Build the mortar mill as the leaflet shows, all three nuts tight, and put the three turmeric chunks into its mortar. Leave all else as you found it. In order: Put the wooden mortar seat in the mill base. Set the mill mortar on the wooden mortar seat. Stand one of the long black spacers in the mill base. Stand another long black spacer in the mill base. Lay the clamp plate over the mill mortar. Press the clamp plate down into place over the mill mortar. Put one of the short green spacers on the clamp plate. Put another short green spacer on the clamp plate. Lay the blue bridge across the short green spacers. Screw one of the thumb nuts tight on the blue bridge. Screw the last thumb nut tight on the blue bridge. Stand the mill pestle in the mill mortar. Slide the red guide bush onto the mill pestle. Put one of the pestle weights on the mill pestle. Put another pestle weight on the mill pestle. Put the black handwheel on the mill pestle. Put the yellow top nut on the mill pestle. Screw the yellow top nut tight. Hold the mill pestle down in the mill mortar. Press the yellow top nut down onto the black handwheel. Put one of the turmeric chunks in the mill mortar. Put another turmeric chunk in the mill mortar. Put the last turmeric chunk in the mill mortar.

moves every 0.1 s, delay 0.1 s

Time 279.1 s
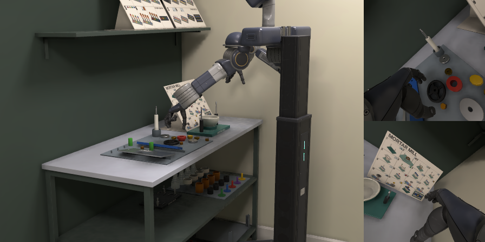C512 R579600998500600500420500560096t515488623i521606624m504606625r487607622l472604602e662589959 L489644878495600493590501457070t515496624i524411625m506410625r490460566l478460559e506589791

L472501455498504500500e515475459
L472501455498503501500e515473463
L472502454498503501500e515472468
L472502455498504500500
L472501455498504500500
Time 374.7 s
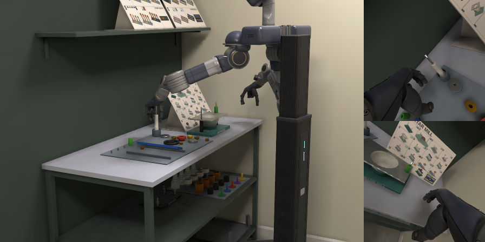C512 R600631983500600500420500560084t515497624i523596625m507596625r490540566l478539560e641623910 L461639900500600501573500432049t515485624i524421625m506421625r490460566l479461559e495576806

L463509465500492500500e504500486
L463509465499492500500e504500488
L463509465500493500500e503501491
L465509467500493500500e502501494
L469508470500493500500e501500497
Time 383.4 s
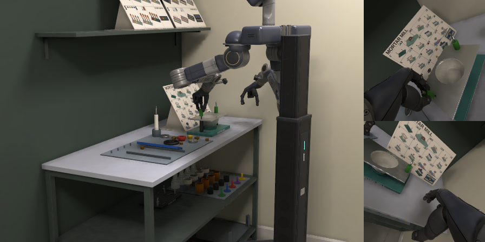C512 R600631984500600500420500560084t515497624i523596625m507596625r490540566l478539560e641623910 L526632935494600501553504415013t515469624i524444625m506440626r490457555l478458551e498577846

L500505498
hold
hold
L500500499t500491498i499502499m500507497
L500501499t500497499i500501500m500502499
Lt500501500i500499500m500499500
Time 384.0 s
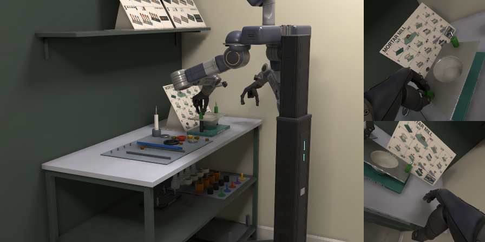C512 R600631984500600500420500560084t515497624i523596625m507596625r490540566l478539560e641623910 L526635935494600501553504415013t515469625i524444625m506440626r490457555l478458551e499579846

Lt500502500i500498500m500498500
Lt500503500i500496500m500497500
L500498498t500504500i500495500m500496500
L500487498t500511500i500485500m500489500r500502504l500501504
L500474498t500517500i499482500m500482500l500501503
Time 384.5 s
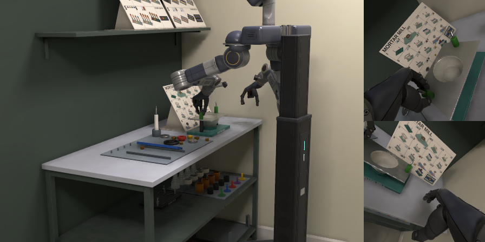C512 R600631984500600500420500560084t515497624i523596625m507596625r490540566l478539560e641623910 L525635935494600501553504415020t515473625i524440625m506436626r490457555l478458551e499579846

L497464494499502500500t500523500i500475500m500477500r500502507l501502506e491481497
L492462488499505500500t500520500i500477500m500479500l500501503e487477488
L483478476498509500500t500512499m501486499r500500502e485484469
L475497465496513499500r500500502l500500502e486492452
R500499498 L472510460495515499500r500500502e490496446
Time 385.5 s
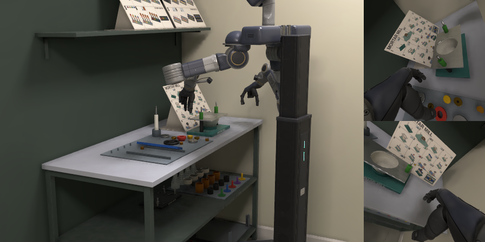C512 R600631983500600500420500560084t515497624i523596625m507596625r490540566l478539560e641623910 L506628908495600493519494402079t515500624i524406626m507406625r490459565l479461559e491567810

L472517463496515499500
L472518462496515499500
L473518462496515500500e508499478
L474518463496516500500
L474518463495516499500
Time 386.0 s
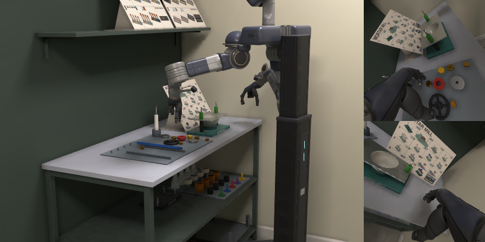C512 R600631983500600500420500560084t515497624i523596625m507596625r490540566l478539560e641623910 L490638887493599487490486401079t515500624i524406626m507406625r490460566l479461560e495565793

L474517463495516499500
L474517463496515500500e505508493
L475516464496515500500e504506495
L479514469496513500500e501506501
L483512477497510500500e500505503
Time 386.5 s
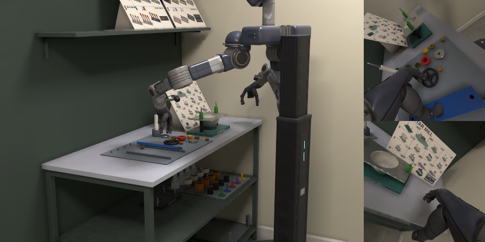C512 R600631983500600500420500560084t515497624i523596625m507596625r490540566l478539560e641623910 L475648866490598481462479410079t515500624i524406626m507406625r490460566l479461560e499569787

L490511487498506500500e500505504
L497510495e500504504
L501507499
hold
L501500500
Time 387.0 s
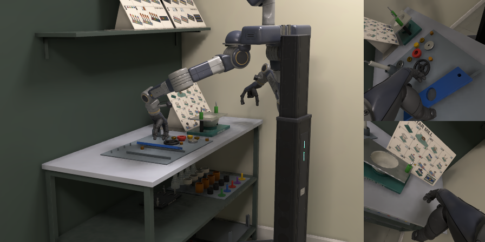C512 R600631983500600500420500560084t515497624i523596625m507596625r490540566l478539560e641623910 L470654860489597479453477415079t515500624i524406626m507406625r490460566l479461560e500572789

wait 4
L501499501
hold
hold
hold
L501505499t500493500i500504500m500505500
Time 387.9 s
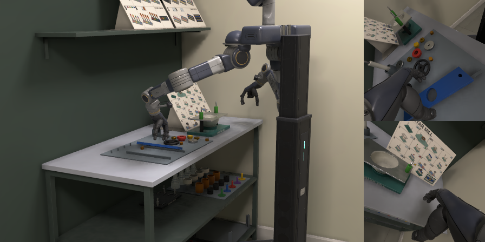C512 R600631983500600500420500560084t515497624i523596625m507596625r490540566l478539560e641623910 L470654860489597479453476415079t515500624i524406626m507406625r490460566l479461560e499572789

L501511498
L500514498t500493500i500504500m500505500
L499513497t500494500i500504500m500505500
L499510497t500494500i500504500m500505500
L501507498t500495500i500504500m500505500
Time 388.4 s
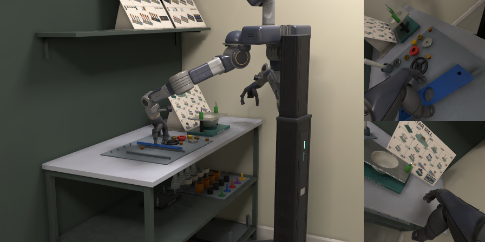C512 R600631983500600500420500560084t515497624i523596625m507596625r490540566l478539560e641623910 L470660859489597479454476415066t515492624i524411626m507412625r490460566l479461560e500575790

L501503499t500495500i500504500m500505500
Lt500496500i500505500m500505500
L500502498t500496500m500505500
Lt500501500i500505500m500505500
L500501498i500505500m500505500
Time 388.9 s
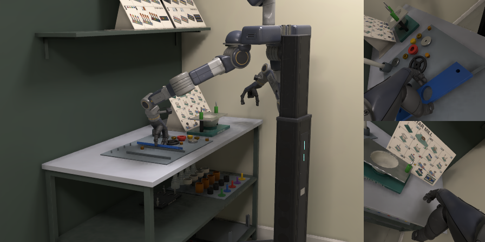C512 R600631983500600500420500560084t515497624i523596625m507596625r490540566l478539560e641623910 L470662859489597480454477414054t515486624i524415625m507419625r490460566l479461560e501577790

Lm499500500
Li500505500m500499500
Li500505500
hold
Li500505500
Li500505500
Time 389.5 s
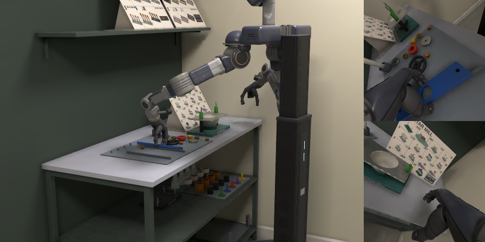C512 R600631983500600500420500560084t515497624i523596625m507596625r490540566l478539560e641623910 L470662859489597480454477415053t515488624i524421625m507420625r490460566l479461560e501577790

Lt500494500i499503500m500503500
Lt501482498i499507499m500508498r500499498l500500498
Lt502473495i498512498m499513497r500500497
Lt502472494i499514497m499513496l501500497
Lt502472494i499517497m499515496r500500497
Lr500500497l501500498
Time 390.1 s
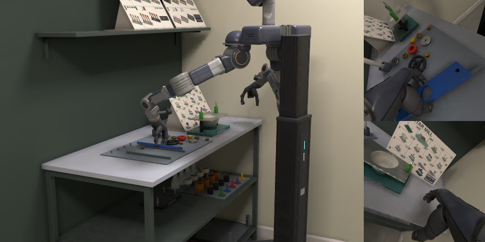C512 R600631983500600500420500560084t515497624i523596625m507596625r490540566l478539560e641623910 L470662859489597479453477415047t515484624i523422625m506422625r490460563l479461557e501577790

Ll500500498
Lt502471493i498515497r500500497l500500498
hold
L501499500r500499497l500499498
L502492502500497500500
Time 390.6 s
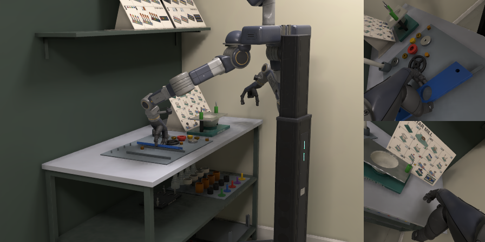C512 R600631983500600500420500560084t515497624i523596625m507596625r490540566l478539560e641623910 L470662859489597479454476415046t515484624i523423625m506423625r491460559l479460554e501577790

L503485506501494501500e498492496
L506483513502490501500r499499498l500499498e498490496
L509484519503485501500e498493498
L509485522503483502500e497492499
L509486522502482502500r500498499
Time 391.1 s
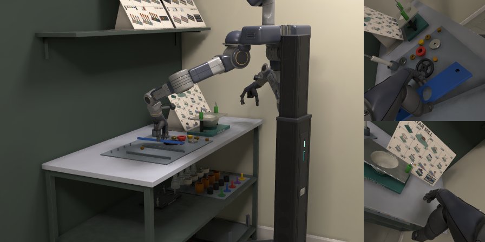C512 R600631983500600500420500560084t515497624i523596625m507596625r490540566l478539560e641623910 L472656864491597480468478408046t515484624i523423625m506423625r490459556l479459551e500573788

L509486522502482502500
L509486521503482502500
L509486521503482502500
L509485521503482501500
L509485522503482501500e493490510
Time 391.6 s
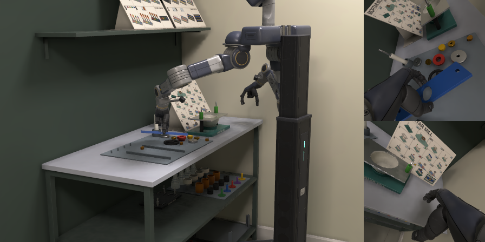C512 R600631983500600500420500560084t515497624i523596625m507596625r490540566l478539560e641623911 L476649876494598481502481402046t515484624i523423625m506423625r490457556l478459551e498568790

L509486522503482502500
L509486521503482502500
L509486521503482502500
L509486521503482502500
L509486521503482501500
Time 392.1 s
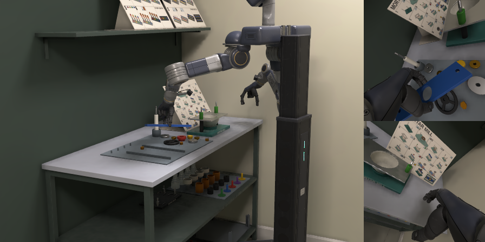C512 R600631983500600500420500560084t515497624i523596625m507596625r490540566l478539560e641623910 L480641889496599485535487407046t515484624i523423625m506423625r490457556l478459551e495566796

L510486521503482501500
L510486521503482502500e496506526
L509486521503482502500e496504529
L509486521502482502500e496504531
L509486521502482501500e497504533
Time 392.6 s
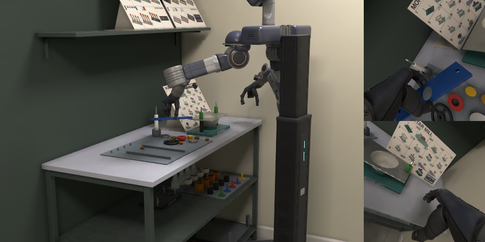C512 R600631983500600500420500560084t515497624i523596625m507596625r490540566l478539560e641623910 L485634901498599490565494424046t515484624i523423625m506423625r490457556l478459551e493570808

L509486521503482501500e499503534
L509486521503482502500
L510486520503482502500t501471493
L509486520502482502500
L509486521502482502500
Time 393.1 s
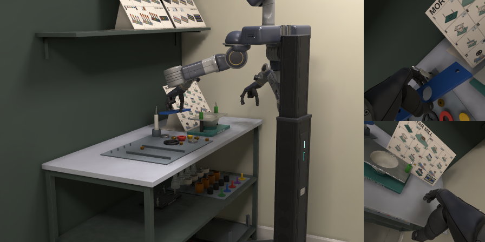C512 R600631983500600500420500560084t515497624i523596625m507596625r490540566l478539560e641623910 L490627913498600494587499451046t515484624i523423625m506423625r490457556l478459551e492572827

L509486521503483502500e507495539
L509486520503483502500
L509485520502483502500
L509486519502483501500
L508489516502486501500
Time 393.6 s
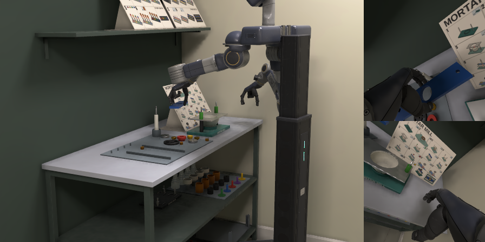C512 R600631984500600500420500560084t515497624i523596625m507596625r490540566l478539560e641623910 L494619926496600497599504483046t514484624i523423625m506423625r490457556l478459551e497570848

L506491513502489501500
L504492508502492501500
L503494505501495501500
L501497502501497501500
L500498500
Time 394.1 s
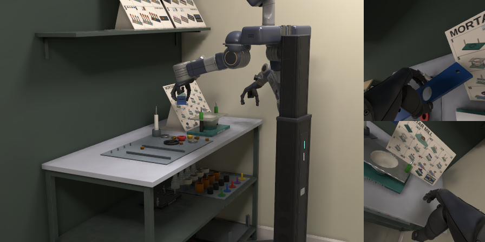C512 R600631984500600500420500560084t515497624i523596625m507596625r490540566l478539560e641623910 L497615933495600499600505503046t514484624i523423625m506423625r490457556l478459551e502569859

hold
L501499499500500500500
hold
hold
hold
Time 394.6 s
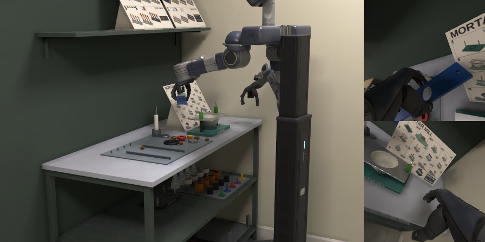C512 R600631984500600500420500560084t515497624i523596625m507596625r490540566l478539560e641623910 L497615933494600500600506505046t514484624i523423625m506423625r490457556l478459551e502569860

hold
L500499497
hold
hold
hold
B499501496
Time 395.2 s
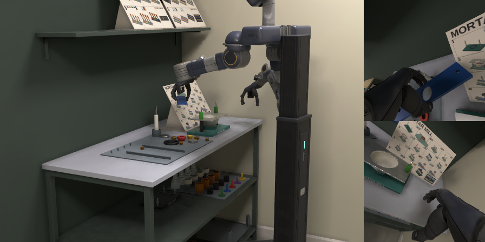C512 R600631984500600500420500560084t515497624i523596625m507596625r490540566l478539560e641623910 L497615933494600500600506505046t514484624i523423625m506423625r490457556l478459551e502569860

B497506486
B495512473
B493518459
L500498495 B491524448
B489528439
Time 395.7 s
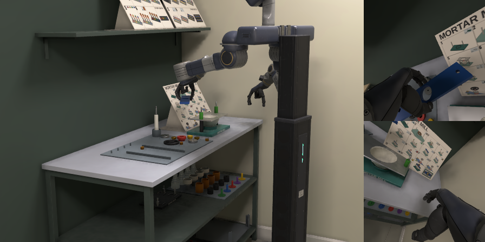C512 R611631978500600500426500567084t515497624i523596625m507596625r490540566l478539560e644623903 L504615938494600500600506495046t514484624i523423625m506423625r490457556l478459551e502569863

B488530432
B488531429
B488532429
B488530432
B489527438
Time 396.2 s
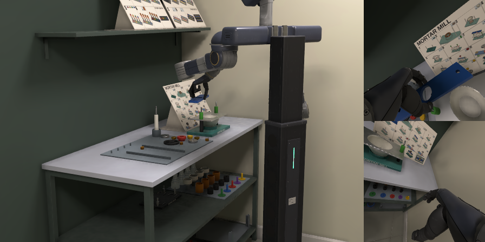C512 R638631956499600500447500584084t515497624i523596625m507596625r490540566l478539560e650623876 L524615945494600502595506469046t514484624i523423625m506423625r490457556l478459551e503569874

B491524447
Lt503471493i500515498m500513497 B493519458
B495513472
B497506486
hold
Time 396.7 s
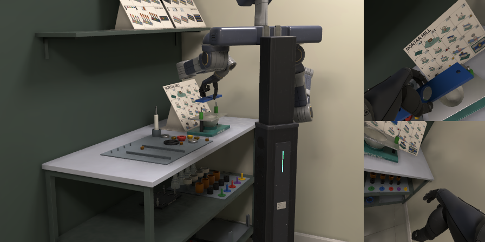C512 R651631939500600500461500592084t515497624i523596625m507596625r490540566l478539560e650623856 L537615947495600503588506454046t514484624i524423626m506423625r490457556l478459551e505569881

hold
hold
hold
hold
hold
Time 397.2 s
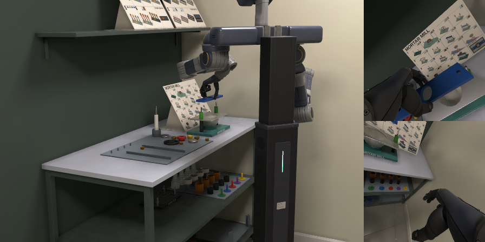C512 R652631939500600500461500592084t515497624i523596625m507596625r490540566l478539560e650623855 L538615947495600503588506453046t514484624i525423626m506423625r490457556l478459551e505569882

Lt504471493i498515497m499514497
hold
hold
L500499500
L499500508
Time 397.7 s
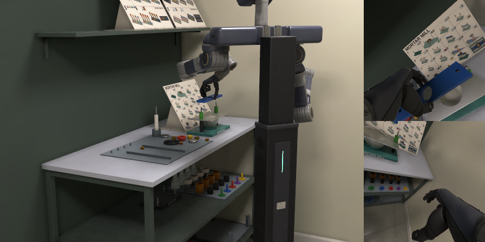C512 R652631939500600500461500592084t515497624i523596625m507596625r490540566l478539560e650623855 L537615947495600503588506453046t515484624i524423626m506423626r490457556l478459551e505569882

L498502517
L498504522500499500500
L499506522
L499507513
L499507502
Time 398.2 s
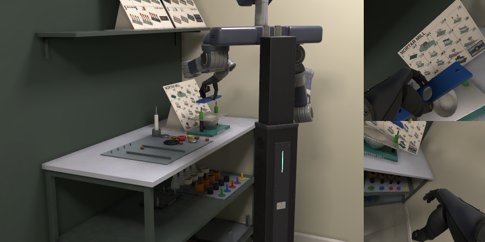C512 R652631939500600500461500592084t515497624i523596625m507596625r490540566l478539560e650623855 L537618958495600502589505454046t515484624i524423626m506423626r490457556l478459551e511569885

L500504498
L499501498
hold
hold
hold
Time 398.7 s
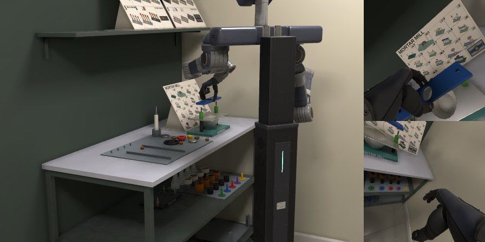C512 R652631939500600500461500592084t515497624i523596625m507596625r490540566l478539560e650623855 L537620958495600502589506454046t515484624i524423626m506423626r490457556l478459551e512570885

L500506499500501499500
L500512498499501499500
L499511498
L499509499e501501500
L499510499
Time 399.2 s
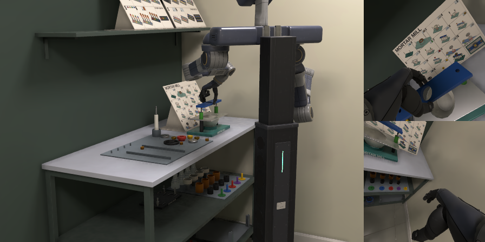C512 R652631939500600500461500592084t515497624i523596625m507596625r490540566l478539560e650623855 L537625958496600501588505453046t515484624i524423626m506423626r490457556l478459551e512572884

L499511498
L500512498
L500510498
L499506498
hold
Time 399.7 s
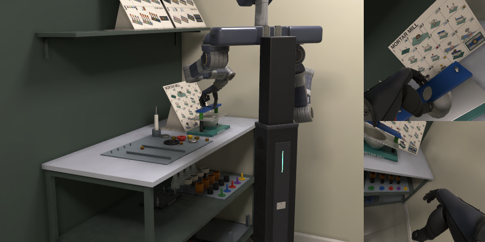C512 R652631939500600500461500592084t515497624i523596625m507596625r490540566l478539560e651623855 L537631958496600501588505453046t515484624i524423626m506423626r490457556l478459551e513574884

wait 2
L500499499t501485498i499507499m500507499
L500500499t501500500i500501500m500501500
Lt500502500i500498500m500499500
Lt500502500i500497500m500497500
Lt500503500i500496500m500496500
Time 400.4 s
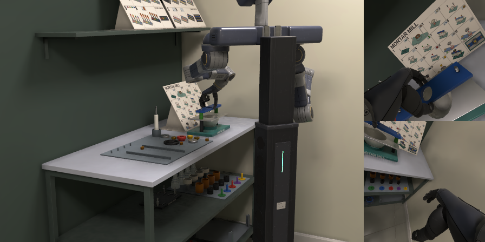C512 R652631939500600500461500592084t515497624i523596625m507596625r490540566l478539560e651623855 L537631958496600502588505453051t515487624i524422626m506422626r490457556l478459551e513574884

L499497498t500507500i500493500m500492500r500501502l500501501
L499485498t500507500i500492500m500492500r500504503l501503503
L499473497500501500500i500495500r500502506l500502505
L495472487500507500500t500502500r500501504e479488495
L491477476499513499500r500500503l500500502
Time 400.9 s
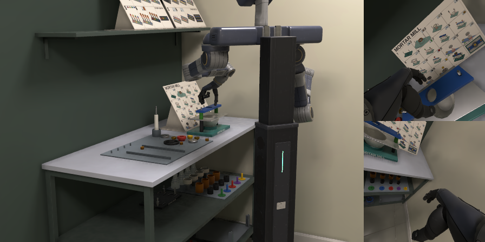C512 R652631939500600500461500592084t515497624i523596625m507596625r490540566l478539560e651623855 L537624957496600502587505451067t515494625i524413626m506413626r490460560l478461555e512572884

L488486469499517499500t500499500r500499504l501500502
L488495467499519499500t500499500
L489500467499519499500
L489500468499518500500r500500502l500500502e466503469
L489500468499518500500e467500467
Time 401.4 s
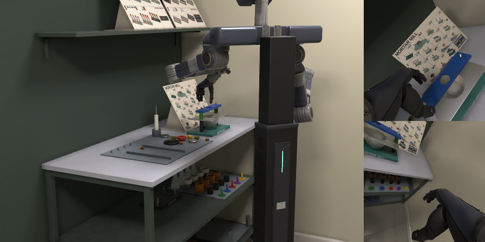C512 R652631939500600500461500592084t515497624i523596625m507596625r490540566l478539560e650623855 L531619941497600502566503425066t515494625i524413626m506412626r490459565l479461557e491572871

L489501468499519499500r500501501e468499463
L489501467499519499500l500500501
L489500467499518499500
L489501467499518499500
L489503468499519500500e479495454
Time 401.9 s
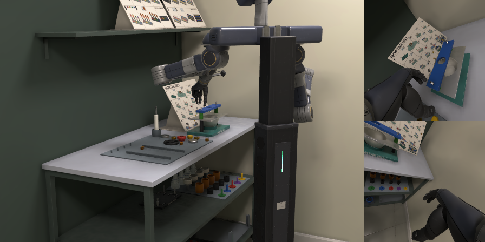C512 R652631939500600500461500592084t515497624i523596625m507596625r490540566l478539560e651623855 L525619923499600501536502407066t515494625i524413626m506412626r490460566l479461559e475572850

L489507468499519500500e482493452
L489513468499518499500e487495451
L490525470499517499500e492500453
L491536475500515499500e498504460
L494545484500510499500
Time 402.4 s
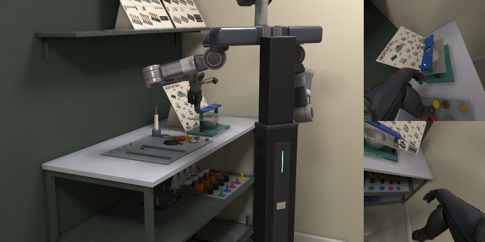C512 R652631939500600500461500592084t515497624i523596625m507596625r490540566l478539560e651623855 L519629906500600500502500400066t515494625i524413626m506412626r490460566l479461560e466571823

L497549492500505500500
L500545497
L501537499
L501526499
L500515498
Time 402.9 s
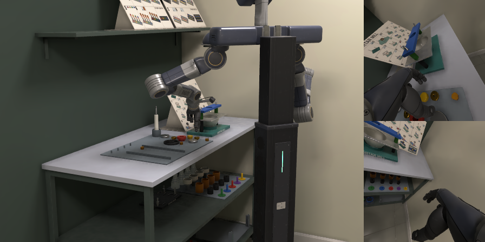C512 R652631939500600500461500592084t515497624i523596625m507596625r490540566l478539560e651623855 L518652903500600500494500400066t515494625i524413626m506412626r490460566l479461560e471582815

L500507499e501502502
L500503499
hold
hold
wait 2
L501504500t500496500i500503500m500504500
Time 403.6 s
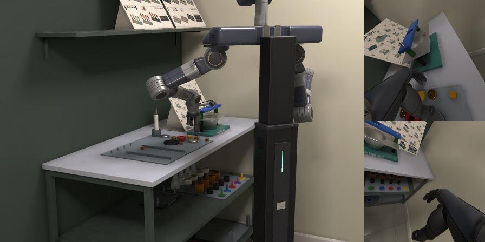C512 R652631939500600500461500592084t515497624i523596625m507596625r490540566l478539560e650623855 L518656903500600500495500400066t515494625i524413626m506412626r490460566l479461560e472584814

L502509500t500495500i500504500m500505500
L502511499i500504500
L501511499t500496500i500504500m500506500
L500510499t500496500i500505500m500506500
L501508499t500496500m500506500
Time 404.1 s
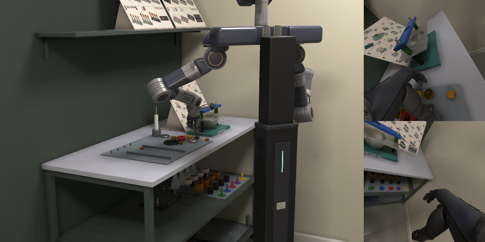C512 R652631939500600500461500592084t515497624i523596625m507596625r490540566l478539560e651623855 L518660903500600500495500400057t515489625i524417626m506418626r490460566l479461560e473587814

L500506499t500496500i500505500m500506500
L500503499t500496500i500505500m500506500
Lt500496500i500506500m500506500
Lt500496500i500506500m500506500
Lt500496500i500506500m500506500
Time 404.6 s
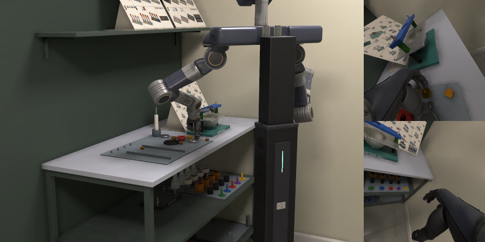C512 R652631939500600500461500592084t515497624i523596625m507596625r490540566l478539560e651623855 L518663903500600500495500400042t515483625i524425626m506428626r490460566l479461560e474589814

Lt500495500i500506500m500506500
Lt499495500i500506500m500506500
Lt499495500i500506500m500506500
Lt500495500i500506500m500504499
Lt500498500i500506500m500500499
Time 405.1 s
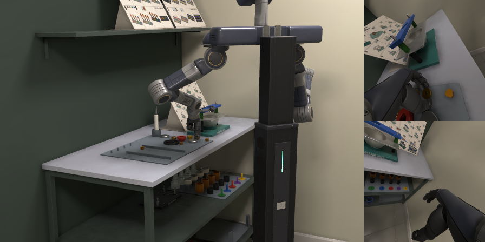C512 R652631939500600500461500592084t515497624i523596625m507596625r490540566l478539560e650623855 L518663903500600500495500400026t515477625i524435626m506436626r490460566l479461560e474589814

Lt500500499
Lt501491498i499504498m500506498r500500499l500500499
Lt501483496i499507497m500510497r500500497l501500497
Lt501487497i499504498m500507498
L500498499t501485496i499506498m500507497r500500497l501499497
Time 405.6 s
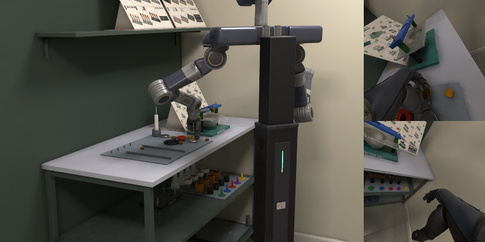C512 R652631939500600500461500592084t515497624i523596625m507596625r490540566l478539560e650623855 L518663903500600500495500400022t515476624i524438625m506438625r490460565l479461558e474589814

L501488499t501483496m500508497r500500497l501499497
L501475500i499507498
L500463500t501484496r500500497l500500498
L500454499499500500500r500500497l500500498e486472507
L501450500e486469509
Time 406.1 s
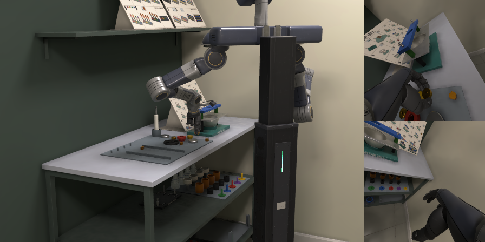C512 R652631939500600500461500592084t515497624i523596625m507596625r490540566l478539560e650623855 L518653903500600501495501400022t515474624i524438625m507438626r491460560l479460554e471584814

L502451502500499500500t501482495i498508497m499510496r499499498l500499498e489471510
L504453509500497500500t501480494i498509497m499511495e492475517
L507456517500496500500t502478494i498510497m499512495r500499498e496481527
L512463527500494500500t501481495i498508498m500510496r500499499l500499499e501488540
L515473535500492500500t501485496i498507498m500509496r500499499e507493550
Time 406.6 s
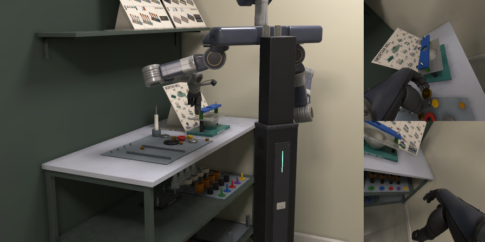C512 R652631939500600500461500592084t515497624i523596625m507596625r490540566l478539560e651623855 L520627907500600500499500400021t515474624i524439625m506438625r490459557l479459552e466569823

L517482541500490500500r500499499e513498554
L518489544500489499500r500499499e518500553
L518493545500489499500t501483495r500499499e523499552
L518494545501489500500t501483496e526497549
L518493544501489501500t501481495i499508497m500510496e529495546
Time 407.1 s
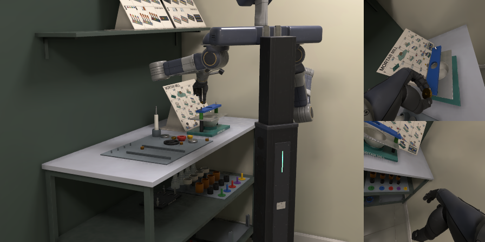C512 R652631939500600500461500592084t515497624i523596625m507596625r490540566l478539560e651623855 L529618931501600499517499402022t515475624i523438625m506438625r490458556l478458551e474567851

L518493544501489500500t501479494i499510497m499511495e532496542
L518494545501490500500t501478493e535495539
L517494545500490500500m499512495e538492537
L517494545501489500500e541491534
L517494544501489500500
